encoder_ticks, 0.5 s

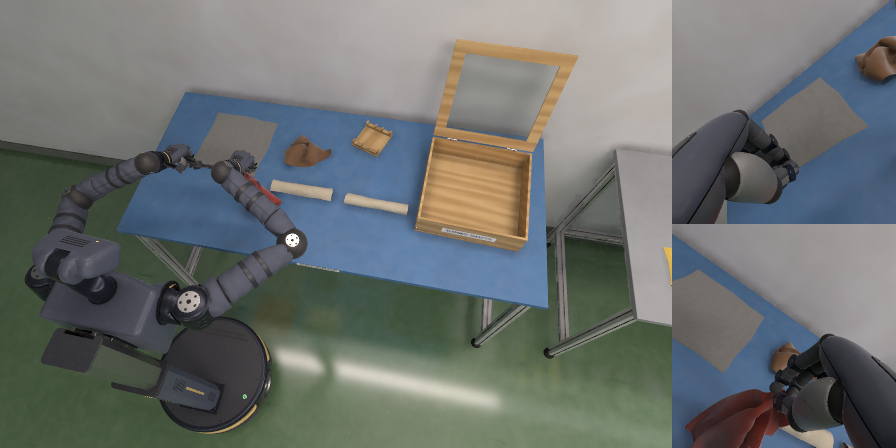R joints 88 45 -73 106 54 -80 62, 611 -174 1102, 14 5 -99, 99 -4 14, 0, tips 15 45 122, 23 55 125, 3 53 124, -12 49 122, -27 51 109. L joints 77 23 -63 100 41 -88 59, 614 33 1085, 15 -7 -99, -98 10 -16, 0, tips 22 -49 121, 18 -56 127, 4 -49 123, -13 -55 122, -28 -56 110. Torso joints 702. Base. Camera -179 -724 2341, 45 12 -88, 20 -98 -4
3048,2563,1212,3255,2667,1132,2753,0,15,45,122,23,55,125,3,53,124,-12,49,122,-27,51,109,2926,2312,1328,3180,2518,1049,2716,0,22,-49,121,18,-56,127,4,-49,123,-13,-55,122,-28,-56,110,702,0,0,2048

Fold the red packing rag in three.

3088,2539,1238,3223,2707,1099,2719,0,18,65,112,20,41,118,4,47,121,-12,49,122,-27,51,109,2887,2393,1343,3250,2550,1145,2615,60,15,-9,124,21,-85,125,4,-84,125,-13,-85,122,-27,-87,109,702,0,0,2048
